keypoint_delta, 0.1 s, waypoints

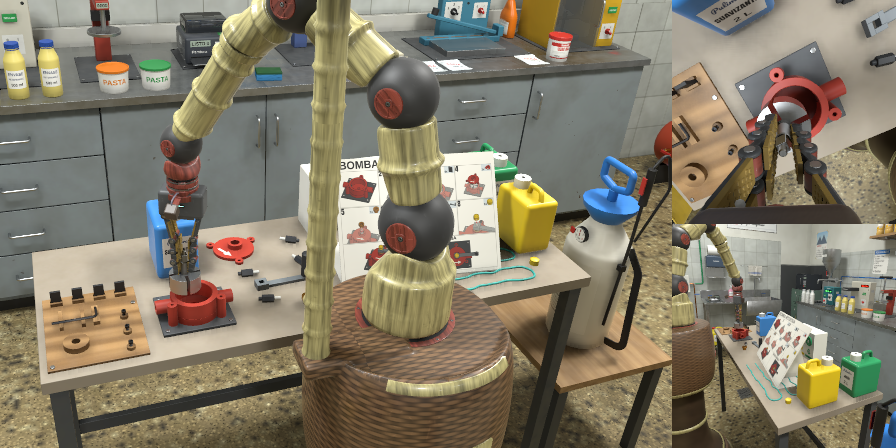R -273 878 1335, -2 100 -1, 100 2 -5, 14. Base. Camera 1012, 3 50 87, 100 -6 0

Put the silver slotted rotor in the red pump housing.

R514506509507500500496500500 B500500500
